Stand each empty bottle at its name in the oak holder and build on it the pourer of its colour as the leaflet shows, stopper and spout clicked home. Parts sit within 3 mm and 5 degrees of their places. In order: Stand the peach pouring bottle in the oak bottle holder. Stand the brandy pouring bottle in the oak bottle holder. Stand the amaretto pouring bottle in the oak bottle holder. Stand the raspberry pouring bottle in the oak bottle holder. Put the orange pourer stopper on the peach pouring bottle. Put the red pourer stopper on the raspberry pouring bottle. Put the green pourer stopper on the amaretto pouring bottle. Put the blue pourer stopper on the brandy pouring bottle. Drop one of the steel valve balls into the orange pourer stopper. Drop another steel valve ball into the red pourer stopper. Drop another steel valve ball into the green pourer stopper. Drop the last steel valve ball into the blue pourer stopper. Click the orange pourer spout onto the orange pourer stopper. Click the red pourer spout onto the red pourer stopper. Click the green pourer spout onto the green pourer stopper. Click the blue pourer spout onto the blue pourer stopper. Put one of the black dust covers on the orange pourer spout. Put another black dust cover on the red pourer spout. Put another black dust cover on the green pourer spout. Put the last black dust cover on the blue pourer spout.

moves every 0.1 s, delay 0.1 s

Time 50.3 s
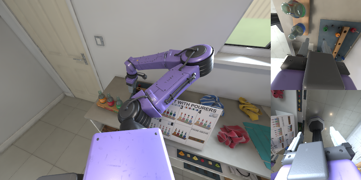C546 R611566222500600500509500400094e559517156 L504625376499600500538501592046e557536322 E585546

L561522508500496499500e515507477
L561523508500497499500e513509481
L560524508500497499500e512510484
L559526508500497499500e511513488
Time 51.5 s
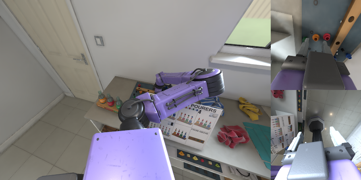C546 R611566222500600500509500400094e559517156 L549654381500600500530500595046e568552315 E585546

L500507500
hold
hold
hold
L501508499500500500488
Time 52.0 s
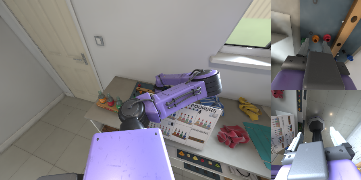C546 R611566222500600500509500400094e559517156 L549656382500600500530500595046e568553316 E585546

L501515498
L501519498e503514501
L501517499e502514503
L500512500
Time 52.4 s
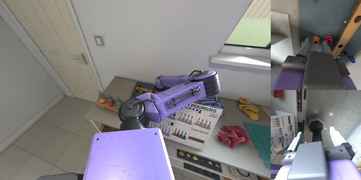C546 R611566222500600500509500400094e559517156 L549662381500600500530500595034e568557316 E585546

L500507500
hold
hold
hold
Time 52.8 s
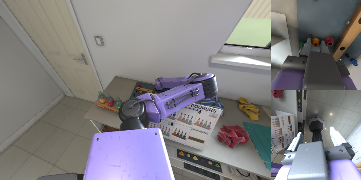C546 R611566222500600500509500400094e559517156 L549664381500600500530500595034e568558317 E585546

L500500500500499500466
hold
hold
hold
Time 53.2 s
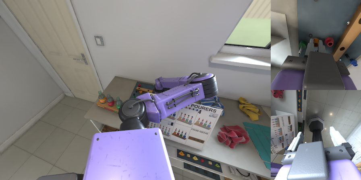C546 R611566222500600500509500400094e559517156 L549664381500600500529500596017e568558317 E585546

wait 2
L497490500
L491479500500498500500
L478471499500495500500
L464468498500491500500e494479501
L453468497500488500500e493481504
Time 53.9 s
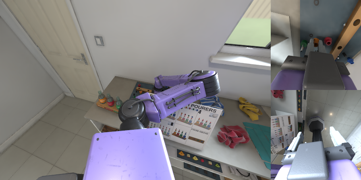C546 R611566222500600500509500400094e559517156 L545657381500600500526500597017e567552317 E585546

L447469497500486500500e491482508
L444472497500485501500e489483512
L442473497499485501500e487485516
L442474497499485501500e486488518
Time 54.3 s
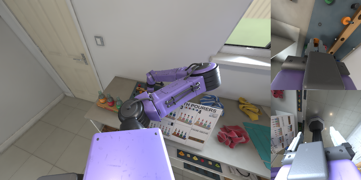C546 R611566222500600500509500400094e559517156 L524645380500600500507500600017e563545321 E585546

L441475497500485500500e484489521
L441476497500484500500e483491523
L440476497500484500500e482493525
L440476497500484501500e479494526
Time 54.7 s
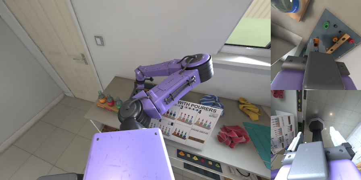C546 R611566222500600500509500400094e559517156 L503636379501600500488500599017e557542329 E585546

L440477497500485501500e478496527
L441477497500485501500e475497528
L441478497500485500500e473499529
L440478497500484500500e469500530
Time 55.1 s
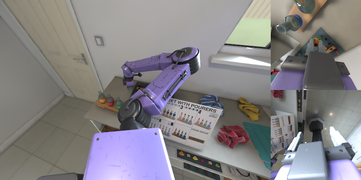C546 R611566222500600500509500400094e559517156 L485629378500600500472500596017e548540338 E585546

L440478497500484500500e467501529
L439479497500484501500e463502529
L439480497500484501500e462503527
L439481497500484501500e459505527
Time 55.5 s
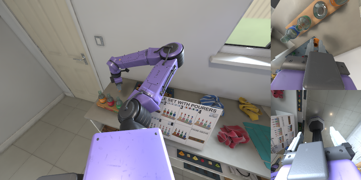C546 R611566222500600500509500400094e559517156 L464621377501600500454500589017e536540349 E585546

L439481497500484501500e456507525
L438483497500484501500e455509523
L439487497500485501500e452512521
L447496497500487500500e457515518
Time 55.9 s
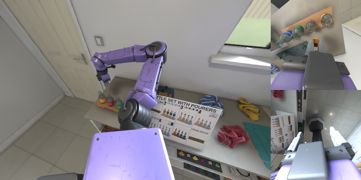C546 R611566222500600500509500400094e559517156 L440614376500600500436500577017e520543357 E585546

L459505497500489500500
L475513498
L489515500
L498512500
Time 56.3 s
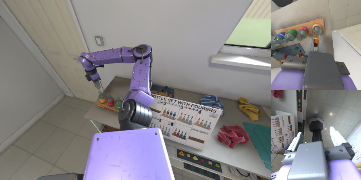C546 R611566222500600500509500400094e560517156 L429617375501600499429501570017e510548361 E585546

L501507500
hold
L500501500
hold
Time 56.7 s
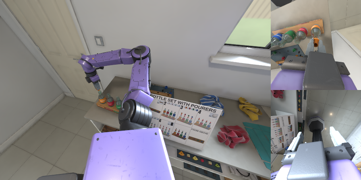C546 R611566222500600500509500400094e559517156 L428619376500600500429500570017e509549361 E585546

hold
hold
L501504500
L502507500
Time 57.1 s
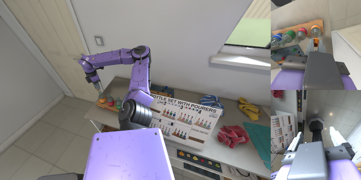C546 R611566222500600500509500400094e559517156 L429620376500600500429500570017e510549361 E585546

L502510500
L501511500
L500512500
L500513500
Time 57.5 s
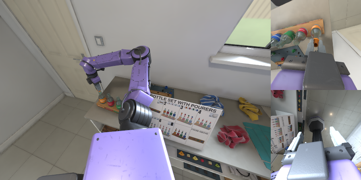C546 R611566222500600500509500400094e559517156 L429623376501600500429501570017e509549361 E585546

L500513500
L500513500
L500513500
L500512500
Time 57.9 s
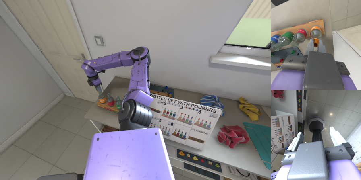C546 R611566222500600500509500400094e559517157 L429627376500600500429500570017e508550362 E585546

L500512500
hold
hold
L500506500
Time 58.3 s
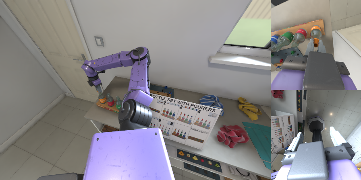C546 R611566222500600500509500400094e559517157 L429627377500600500429500570018e508550363 E585546

L500501500
L500498500
L500496500
L500495500500500500500
